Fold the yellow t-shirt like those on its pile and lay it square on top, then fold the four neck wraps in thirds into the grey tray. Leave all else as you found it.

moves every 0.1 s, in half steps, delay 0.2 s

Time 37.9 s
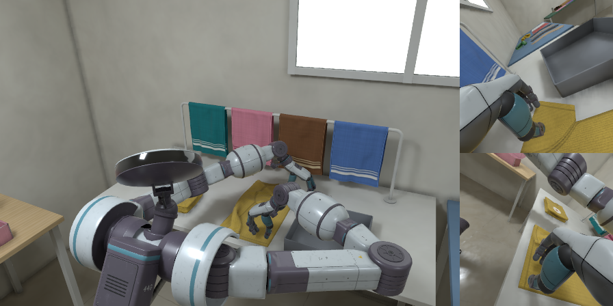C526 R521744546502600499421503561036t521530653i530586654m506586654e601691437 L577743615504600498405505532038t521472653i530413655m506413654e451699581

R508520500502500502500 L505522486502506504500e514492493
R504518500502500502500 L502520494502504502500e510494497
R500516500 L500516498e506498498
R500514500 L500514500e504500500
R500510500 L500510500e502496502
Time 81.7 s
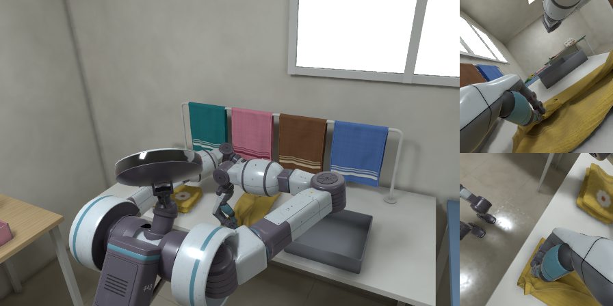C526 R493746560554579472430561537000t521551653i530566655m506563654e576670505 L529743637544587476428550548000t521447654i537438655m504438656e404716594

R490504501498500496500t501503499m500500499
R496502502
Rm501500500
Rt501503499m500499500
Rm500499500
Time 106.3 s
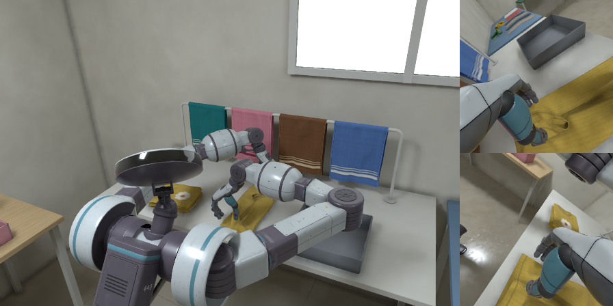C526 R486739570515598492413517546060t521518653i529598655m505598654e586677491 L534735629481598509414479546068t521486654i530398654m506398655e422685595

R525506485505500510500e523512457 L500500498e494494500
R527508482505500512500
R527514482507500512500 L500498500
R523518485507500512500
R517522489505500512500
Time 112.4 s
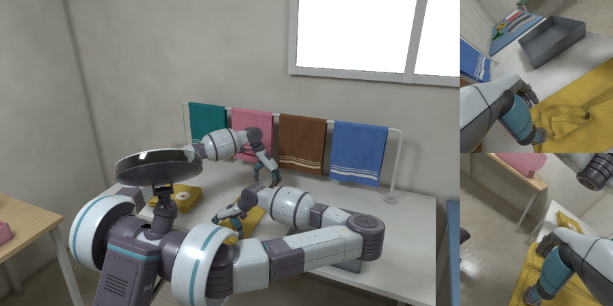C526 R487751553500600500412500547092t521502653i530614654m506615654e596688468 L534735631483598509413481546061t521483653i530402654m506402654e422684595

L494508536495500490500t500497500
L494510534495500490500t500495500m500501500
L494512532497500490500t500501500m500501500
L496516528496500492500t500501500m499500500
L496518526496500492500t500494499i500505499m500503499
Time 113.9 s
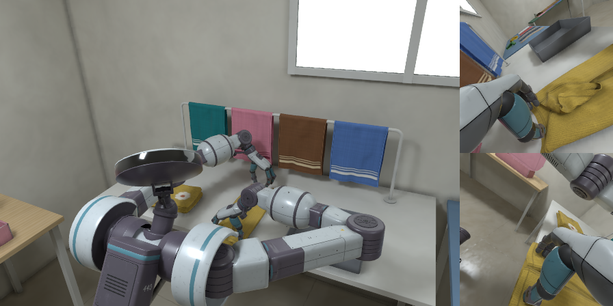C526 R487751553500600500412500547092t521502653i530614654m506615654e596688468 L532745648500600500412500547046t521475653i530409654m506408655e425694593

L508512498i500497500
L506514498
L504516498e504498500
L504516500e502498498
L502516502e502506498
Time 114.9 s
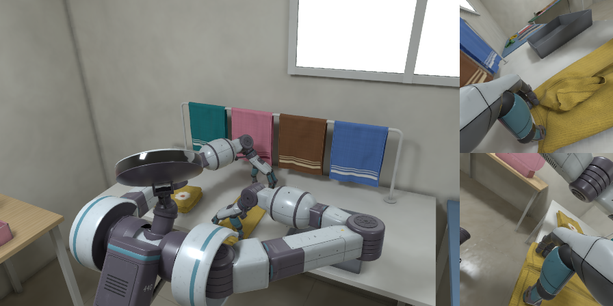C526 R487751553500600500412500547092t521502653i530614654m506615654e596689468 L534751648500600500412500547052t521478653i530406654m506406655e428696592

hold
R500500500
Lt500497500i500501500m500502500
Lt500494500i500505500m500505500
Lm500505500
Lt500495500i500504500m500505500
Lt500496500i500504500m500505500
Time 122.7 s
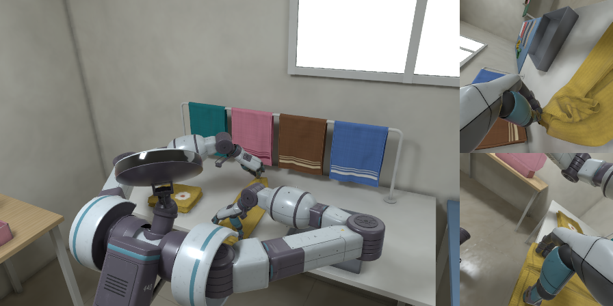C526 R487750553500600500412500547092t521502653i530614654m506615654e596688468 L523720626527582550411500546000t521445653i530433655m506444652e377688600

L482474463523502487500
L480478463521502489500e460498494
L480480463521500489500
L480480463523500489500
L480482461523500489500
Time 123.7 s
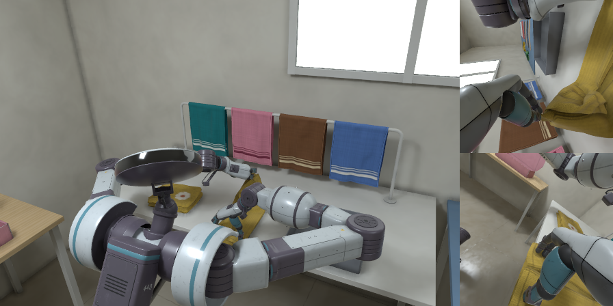C526 R487750553500600500412500547092t521502653i530614654m506615654e596688468 L513707607541548577412501547000t521445653i530433655m506443652e358692596

L491494481510500495500
L493498488508500496500e492504498
hold
hold
L500500500
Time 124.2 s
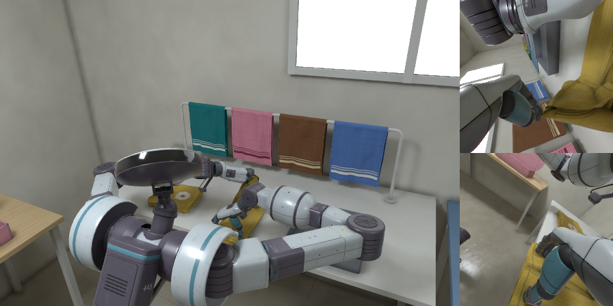C526 R487751553500600500412500547092t521502653i530614654m506615654e596688468 L511705602544538582412500547000t521445653i530433655m506443652e355696595

hold
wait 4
R500490500t500501500i500498500m500499500 L500500498
R502478500t500505500i500495500m500495500 L498500496
R504466500t500508500i500492500m500492500 L496500494502500498500
R508456500t500510500i500490500m500490500 L496500494
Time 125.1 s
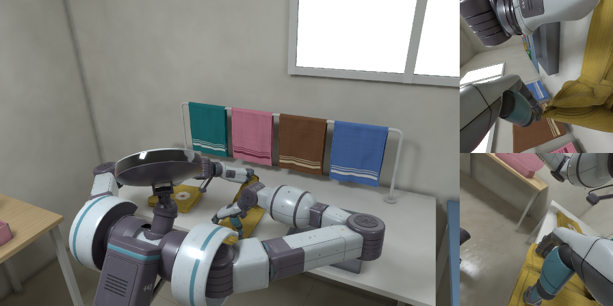C526 R487749553500600500412500547091t521502653i530613654m506614654e596688468 L511705602544537582412500547000t521445653i530433655m506443652e355696595

R512454501500502500500t500511500i500489500m500489500 L496500492504500498500
R518456499500506500500t500511500i500489500m500489500e503474486 L495500490
R524460499500510500500t500510500i500495500m500490500e507474476 L495500490502500498500
R528462502500512500500t500502500i500495500m500495500e510478471 L495498490502500498500
R534466502500514500500t500502500m500497500 L495500490504500498500
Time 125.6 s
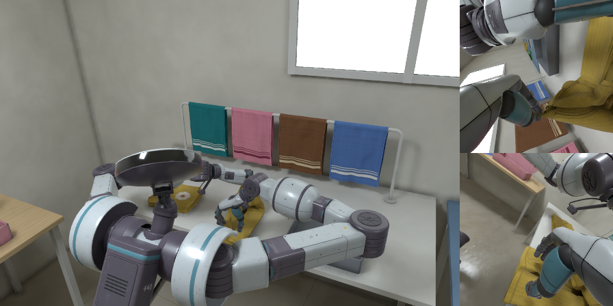C526 R490738553500600500413500549059t521518653i530597654m506598654e597683466 L510704600544535583412500547000t521445653i530433655m506443652e354698595

R540466500500514500500t500498500i501500500m500500501 L495500490
R546470501500514500500t501509499i500495499m500497499 L495500488504500498500
R554470501500514500500t500501500i500499500m500499500 L497498490
R560474502500514500500t500502500m500499500 L496500492
R564476502500514500500e507486452 L495500490502500498500
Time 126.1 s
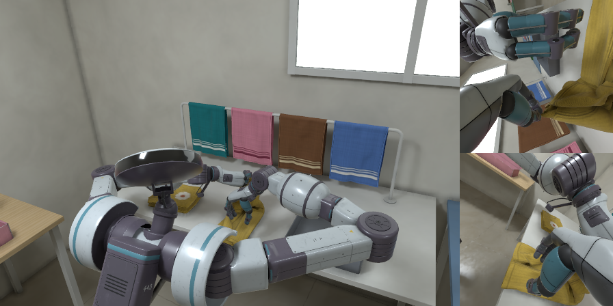C526 R501729553500600500420500560049t522523653i530592654m506593654e599679456 L508704597545531584412500547000t521445653i530433655m506443652e353699594

R568480502498514500500 L495500490504500498500
R572484502498514500500 L495500490504500498500
R570490502500512500500 L494500492
R564494502500510498500 L496500492502498498500
R550496501500508498500 L496498494
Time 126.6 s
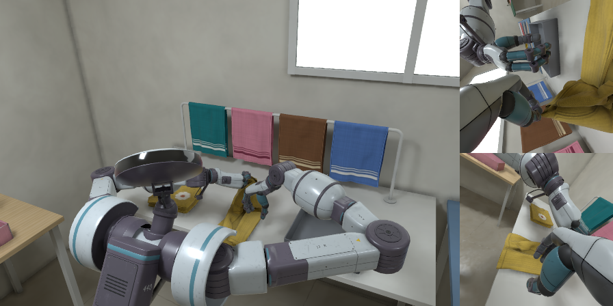C526 R519723554499600500429499570050t522523653i530593654m506593654e601677444 L507704594545529584412500547000t521445653i530433655m506443652e352701594

R536498502500506500500 L498500496502500500500
R518500501
hold
R500500500
hold
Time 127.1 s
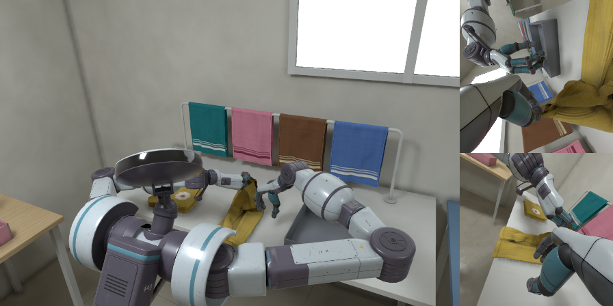C526 R529723554499600500433499574050t522523653i530593654m506593654e601678437 L506704593545528585412500547000t521445653i530433655m506443652e352702593

R500500500
L500500502
L502500504 B498500500
L504500506 B496500500
L504498508 B494500500
L505498510 B493500500
L507500514 B492500500
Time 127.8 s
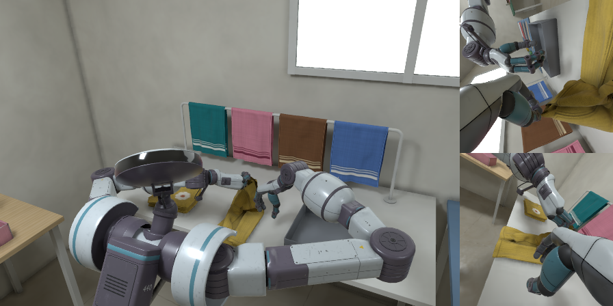C526 R529723554499600500433500574050t522523653i530593654m506593654e601678436 L506704594545528585412500547000t521445653i530433655m506443652e352702593

L509500517 B490500500
L509500519 B489500500
L511498521 B488500500
L511498523 B487500500
L513500525e508494502 B486500499
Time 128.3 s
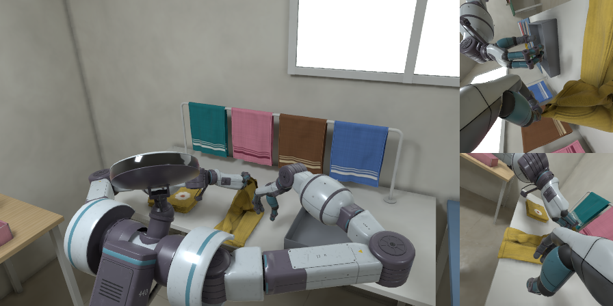C526 R526723549499600500433500574050t522523653i530593654m506593654e599678432 L506704593545528585412500547000t521445653i530433655m506443652e350702589

L512500527e508492502 B485500499
L514498527e504492504 B484500500
L514500527 B484500500
L512500529 B484500500
L514500529 B484500500
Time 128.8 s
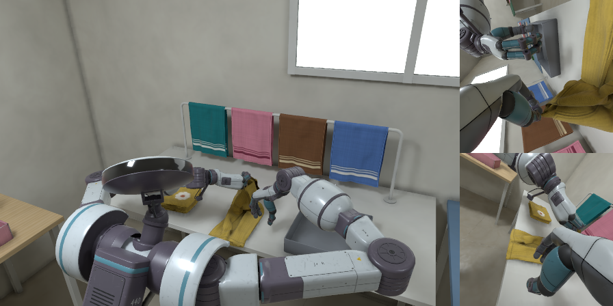C526 R523723542499600500433500574050t522523653i530593654m506593654e595678425 L507704593545528585412500547000t521445653i530433655m506443652e349700583

L514500529 B483500500
L514500529 B483500500
L514498527 B484500500
L514500527 B484500500
L514502529 B484500499
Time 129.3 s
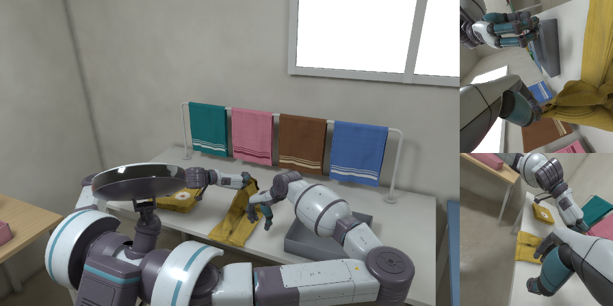C526 R519723534499600500433500574050t522523653i530593654m506593654e591678417 L506704593545528585412500547000t521445653i530433655m506443652e348699576

L512500527 B485500500
L511498523 B486500500
L511500523 B487500500
L511502523 B488500500
L511500519e508490502 B490500500
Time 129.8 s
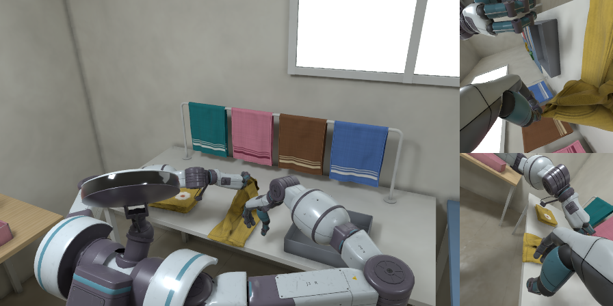C526 R515722526500600500433499574050t522523653i530593654m506593654e588678409 L506704593545528585412500547000t521445653i530433655m506443652e347699569

L509500515 B491500500
L507498514 B492500500
L505502512 B493500500
L503500510 B495500500
L504500508 B496500500
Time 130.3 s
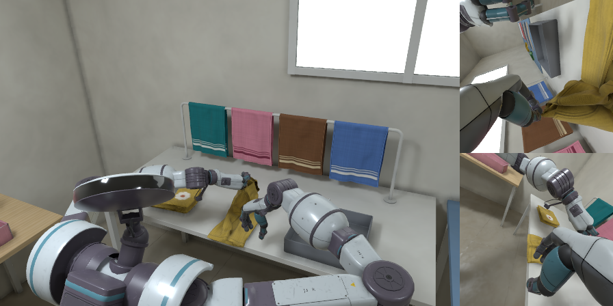C526 R513723522499600500433500574050t522523653i530593654m506593654e585678404 L506704593545528585412500547000t521445653i530433655m506443652e346697565

hold
hold
hold
hold
hold
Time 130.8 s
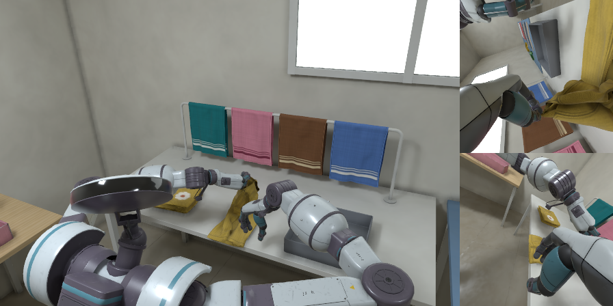C526 R512722520499600500433499574050t522523653i530593654m506593654e584678403 L506704593545528585412500547000t521445653i530433655m506443652e346697563

hold
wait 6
L496502494
L493504488502500498500
L489508481504500496500
L487512477506500496500
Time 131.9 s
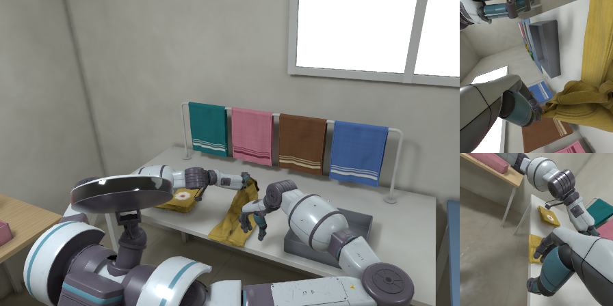C526 R512723520499600500433499574050t522523653i530593654m506593654e584678403 L506704592545527585412500547000t521445653i530433655m506443652e346697563

L484516471508500496500
L482516467510500497500
L480522461510500495500
L478524459510498495500
L476526461510498495500
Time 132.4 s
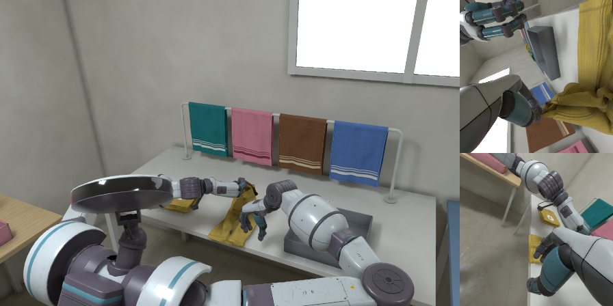C526 R512723520499600500433499574050t522523653i530593654m506593654e584678403 L502707586546521586412500547000t521445653i530433655m506443652e342705561

L478528461510500495500
L480530463510500495500
L482530463508500494500e483540481
L482532463506500496500
L482532465504500498500
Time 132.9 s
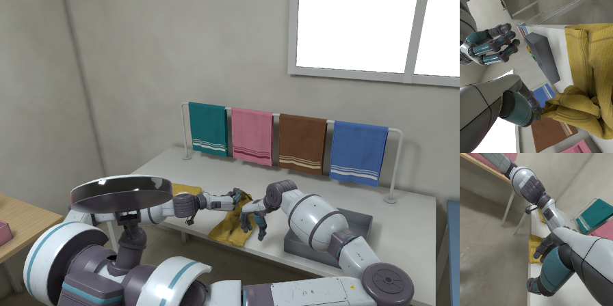C526 R512722520499600500433499574050t522523653i530593654m506593654e584678403 L496714574547510588412500547000t521445653i530433655m506443652e337718556

L482534465504500498500
L482536467504500498500
L482538467504500498500
L484538467
L484538469502500498500
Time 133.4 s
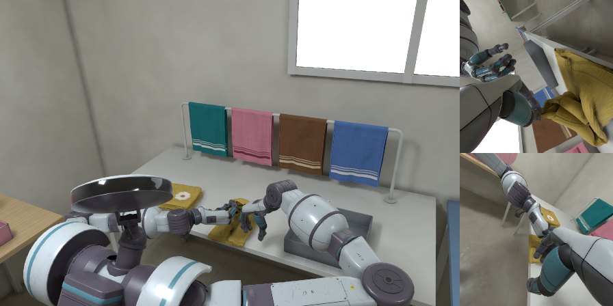C526 R512723520499600500433499574050t522523653i530593654m506593654e584678403 L491723564547506588412500547000t521445653i530433655m506443652e332727551

L484538471
L486540471502500500500
L486540471e487526479
L485540475e487524479
L487538477e489524479
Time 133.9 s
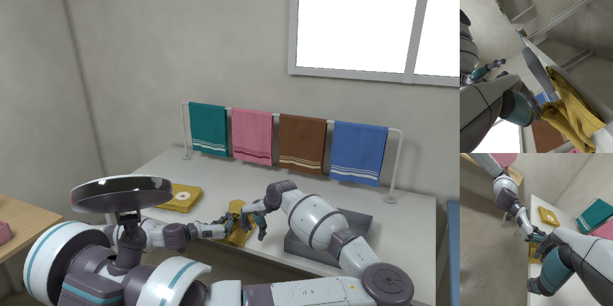C526 R512722520499600500433499574050t522523653i530593654m506593654e584678403 L487734556547504588412500547000t521445653i530433655m506443652e327737544

L491532481e491522481
L493526484e493518484
L495520488e495514488
L494516492e496510492
L496508496e498506496
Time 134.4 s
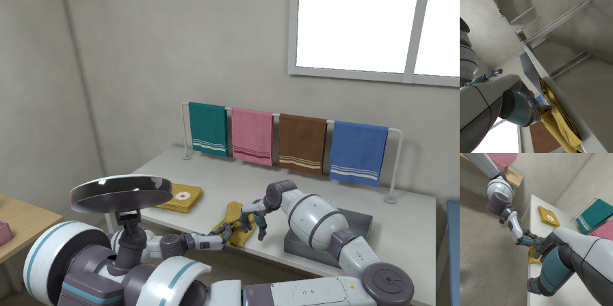C526 R512722520499600500433499574050t522523653i530593654m506593654e584678403 L484742551547504588412500547000t521445653i530433655m506443652e324743539

Le500502498
hold
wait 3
R500500502500502500500t500501500i500499500m500498500 Lt503476490m501504498
Rt500504500i500496500m500496500 Lt502487494i499507496m500496500
R500502502502504500500m500496500 Lt501509500i500492500m500482502
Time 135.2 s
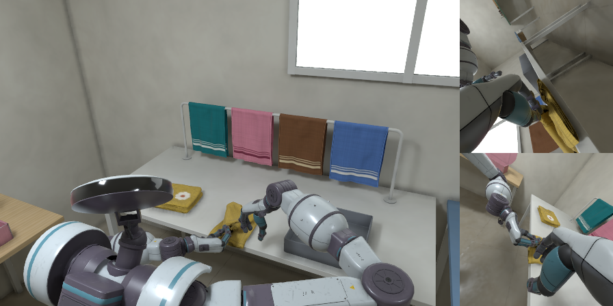C526 R512723520499600500433499574050t522523653i530593654m506593654e584678403 L483744550547504588412500547000t521445653i530433655m506443652e324744538

R500502504502506500500t500502500i500499500m500499500 Lt501522501i500484500m500471502
R500502504502508500500t500509498i500495499m500497499 Lt500528502i499480500m499474504
R500502506504510500500t500502500i500499500m500499500 Lt499521501i500486500m500485501
R500502508504510500500t500504500i500497500m500498500 L496498496496498500500
R500502508504510500500t500497501i500501501m500501501 L493496490492498500500
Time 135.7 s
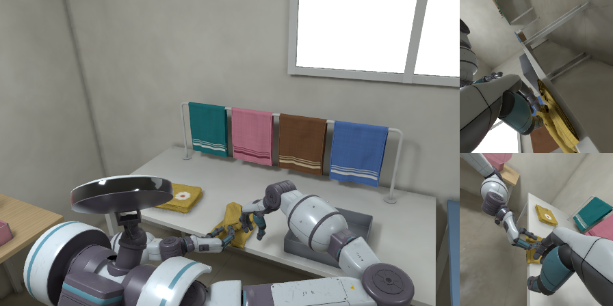C526 R512723521499600501436499577040t522528653i530589654m506589654e584678403 L483744550547504588412500547025t522463654i530418655m506417655e324744538

R500502508504512498500m500501500 L487492483490500499500t500501500
R500502508506514498500 L483490481486500499500
R500502508506514500500 L481486483482498497500
R500504508504514500500 L483484489478496497500
R499504510504514500500 L486482495474496494500e492484506
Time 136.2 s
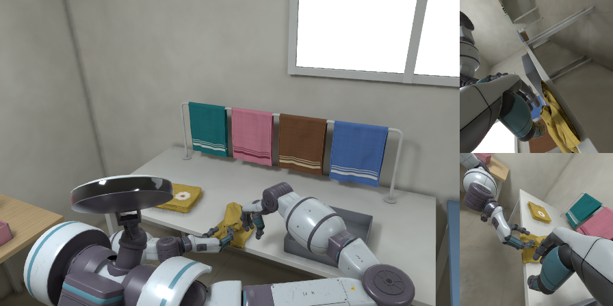C526 R512724523500600504444496583039t522529653i530588655m506588654e584678402 L481743547547509588412503546041t521473654i530412655m506412655e322743538

R499504510506514500500 L488482503474492494500e498486508
R500504508504514498500 L490480507472490492500
R500504508504514498500 L489478509472490492500
R499504510504514498500 L487478509472490492500
R499504510504514500500 L487480509472490492500
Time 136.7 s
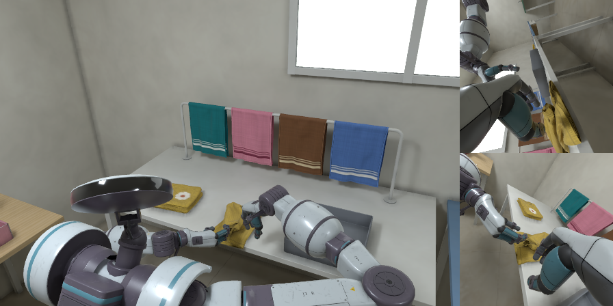C526 R512724526501600509456492589040t522528653i530588655m506588654e584679402 L477739546543526586410517540041t521473654i530412655m506412655e321740539

R500504508506514500500e498496504 L487480509470490492500
R500504508506514498500 L489480509470490492500
R500504508504514498500 L489480509472490492500
R499504510504514500500 L489482509472490492500
R499502510506514500500 L487486511472490492500
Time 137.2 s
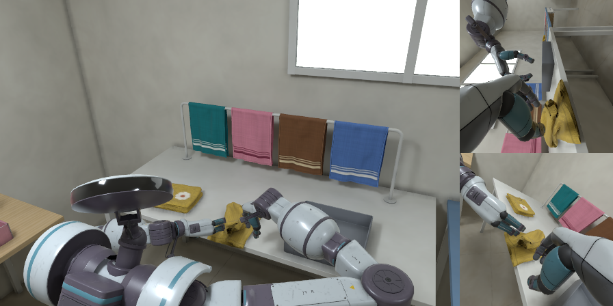C526 R512726529503599513469489594040t522528653i530588655m506588654e584679403 L473734548538548579409534523041t521473654i530412655m506412655e320738540

R499502510506514498500 L487486509472490492500e494488504
R499504510504514498500 L489486509472488492500e502490506
R500504508504514500500 L491488512474484494500
R500504508504514500500 L493490514476482499500
R499504510504514498500 L493488514476482499500
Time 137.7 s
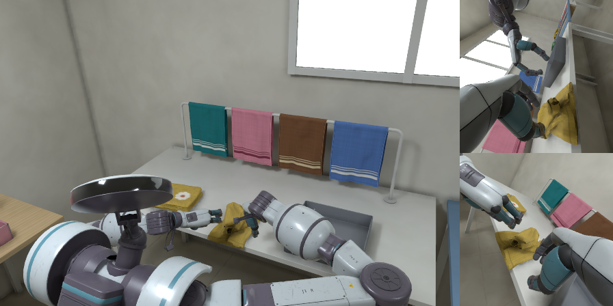C526 R512726531506599516482485597040t522528653i530588655m506588654e584680405 L470730550535565567410544504041t521473654i530412655m506411655e320736541

R499504510504514498500 L493488516474482498500
R497504510506514498500 L495490518474482498500
R497502510506512500500 L497492518476482501500
R500504508504512500500 L497492518476480501500
R500504508504514498500 L497492520476480499500
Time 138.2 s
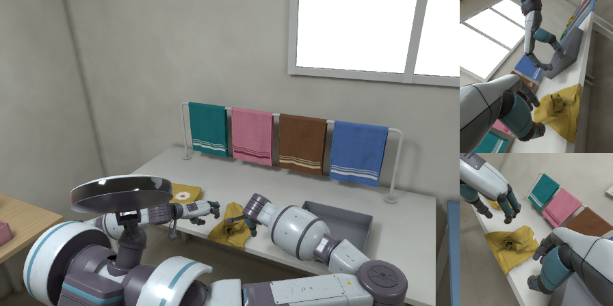C526 R512727534508598519495481598040t522528653i530588655m506588654e584682409 L468728554526579555413544478041t521473654i530412655m506411655e325736544

R500504508504512498500e499498516 L497492522478482499500
R498502508504510500500 L497494520480484499500e517490513
R500502506504510500500 L497494516480486499500e517490511
R500502504502508500500 L499496514484488501500
R500502504502506498500 L499498512488490499500
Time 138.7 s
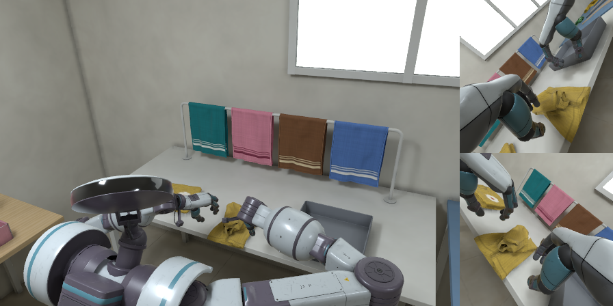C526 R512728537510597522506477597040t522528653i530588655m506588654e584682413 L467727559519590540419537455041t521473654i530412655m506411655e332735547

R500502504502506498500 L499498510490492499500
L500498506492494500500
R500500502500502500500 L500498504
L500500502
hold
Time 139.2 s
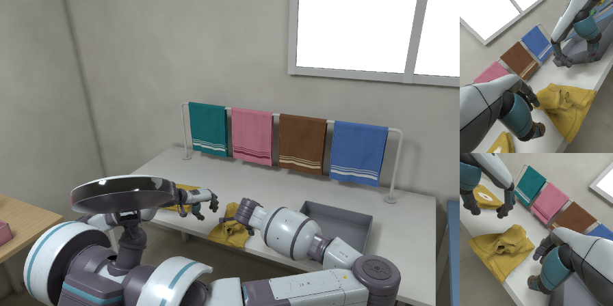C526 R512729538512597523512476596040t522528653i530588655m506588654e583683416 L466726561516594530423531444041t521473654i530412655m506411655e335735549

hold
L502500500500504502500i500499500
R502500498 L506500500498506504500t500504500i500496500m500496500
R504500496 L510500501498508504500t500505500i500495500m500495500
R504500494 L514500501498512504500
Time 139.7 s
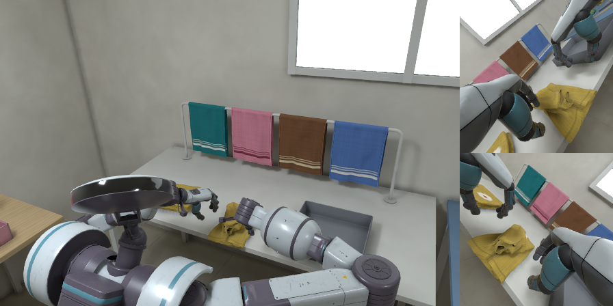C526 R512729538512597523512476596040t522528653i530588655m506588654e583683416 L466726561516594530422530445041t521473654i530411655m506411655e335734549

R504502494502498498500 L516500503498516506500
R506502494 L518500503498518508500
R508502492 L520500503495520510500
R509500490500498500500 L522500503495522512500
R509500490502498498500 L524500503495524510500
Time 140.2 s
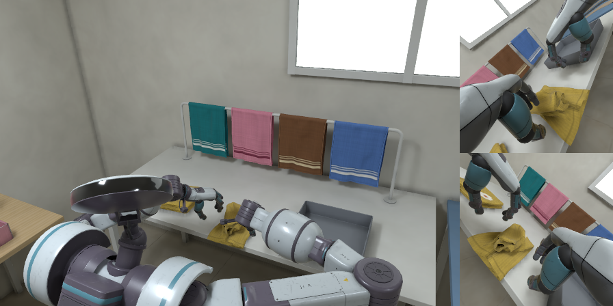C526 R513729536513596524511475596040t522528653i530588655m506588654e583684413 L470727562514596526414524456050t521477654i530407655m506407655e338732551

R507500490502498498500 L526502502495524510500
R507502490 L526502502495524510500
R509502490500498500500 L524502501495524512500
R510502493502498498500 L524502501495524512500
R508500492 L524502499495524510500
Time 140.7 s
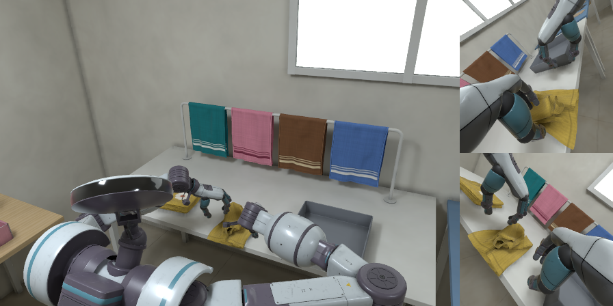C526 R515729534514596525509474596040t522528653i530588655m506588654e584684409 L476727562509598520405514474050t521477654i530407655m506407655e344728554

R509500490 L524502501495524510500
R509500490500498498500 L524502501495524512500
R509502490502498498500 L524504499495524512500e535480512
R509502490502498498500 L526504498495522510500
R509502490 L524504499495522510500
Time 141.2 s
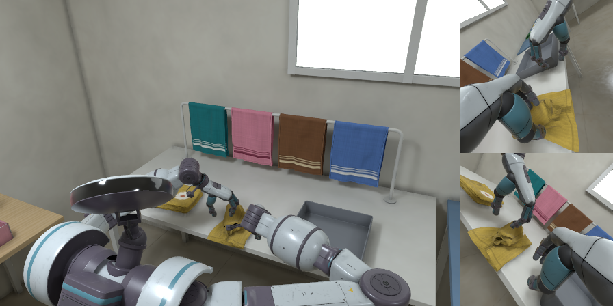C526 R518729532515595526507472596040t522528653i530588655m506588654e584684404 L483728562502599515400502498050t521477654i530407655m506407655e354725558

R508502492500498500500 L524504499495524512500
R506502492502498500500 L526506500495524512500
R509500490502498498500 L528508498495522512500
R509500490 L528510498495522514500
R509500490502498498500 L528512496497522514500
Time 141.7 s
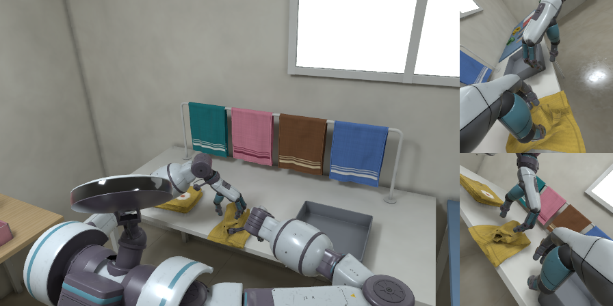C526 R520730529515595528506471596040t522528653i530588655m506588654e584685399 L490730562494599511402492520050t521477654i530407655m506407655e365721560

R508502492 L526514496497522512500
R508502492 L522518497495522512500
R508500492500498500500 L516518499495520512500
R506500492 L510520499498516508500
R506500494502498498500 L504524498500508504500
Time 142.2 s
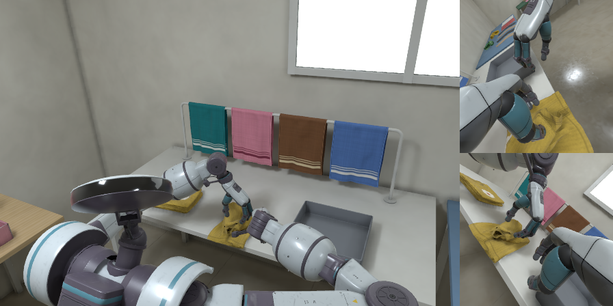C526 R522730527516594529504470595040t522528653i530588655m506588654e584685395 L496734561484598509410482540050t521477654i530407655m506407655e378718561

R504500494 L502528498
L500526500
R502502498 L500520500
hold
L500504500
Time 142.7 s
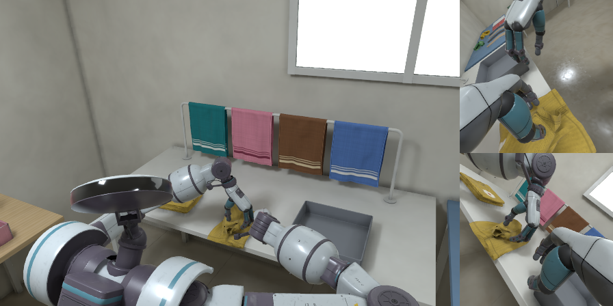C526 R523730526516594530502469595040t522528653i530588655m506588654e584685391 L497740560482598509413480545050t521477654i530407655m506407655e382720560

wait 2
Lt500494500i500505500m500505500
L498500500t500493500i500506500m500506500
L496502502t500493500i500506500m500506500
L496502502498500498500t500495500i500507500m500506500
L496502502t500495500i500506500m500506500
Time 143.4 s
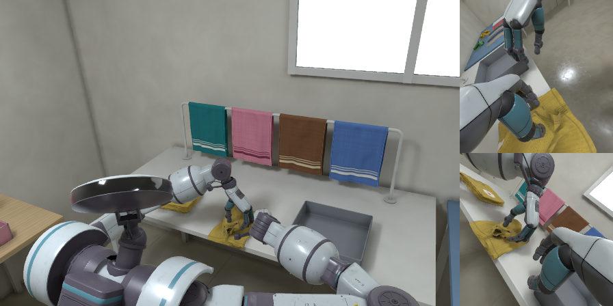C526 R524730526516594530503469595040t522528653i530588655m506588654e584685391 L497741560482598510413480545045t521475654i530409655m506409655e381720560

L496500502t500495500i500507500m500506500
L496500502t500495500i500507500m500506500
L498500502500500498500t500495500i500507500m500506500
L498502504t500495499i500507499m500506499
L496500504t500494499i500507499m500507499
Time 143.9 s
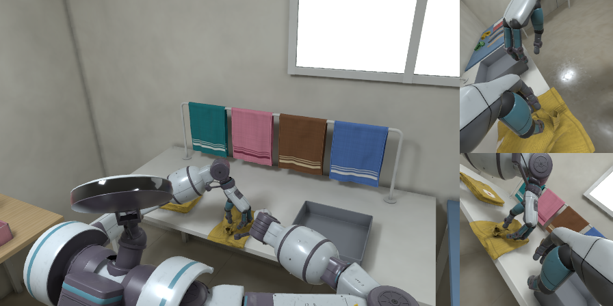C526 R524730526516594530503469595040t522528653i530588655m506588654e584685391 L496741561483598509413481545025t521465654i530421655m506420655e380721560

L496500502498500498500t500495500i500506500m500506500
L498500502m500505500
L498502502t500496500i500505500m500505500
Lt500495500i500507500m500506500
Lt500494500m500506500
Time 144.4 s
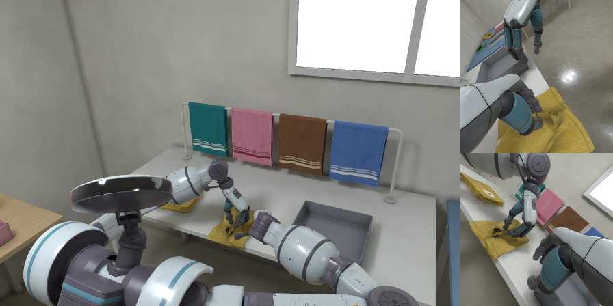C526 R524730526516594530503469595040t522528653i530588655m506588654e584685391 L495742561485598508413483546008t521458653i530430655m506429655e378722559

Lt500495500i500507499m500506500
Lt500493499m500506499
Lt501490497i499509497m500504498
Lt502479493i498513495m501507496
Lt503470489i498519492m501510495
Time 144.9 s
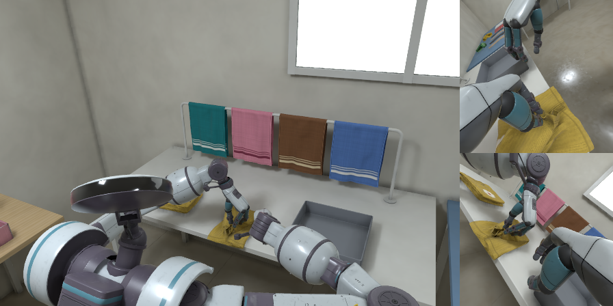C526 R524730526516594530503469595040t522528653i530588655m506588654e584685391 L495742561485598508413483546001t521457655i531436655m505436656e378722559

Lt504468488i499520492m501510495
hold
hold
hold
hold
